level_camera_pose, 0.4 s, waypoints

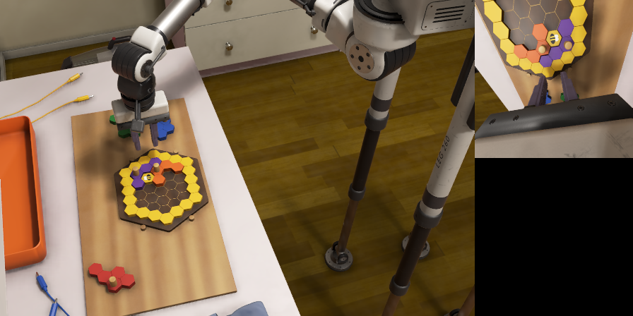R -204 939 898, -1 100 0, -95 0 -31, 28. Base. Camera 1766, 0 74 67, 100 0 0
R449735474499600500405500469028 B500500500

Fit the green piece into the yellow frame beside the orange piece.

R436736500499600501405500469028
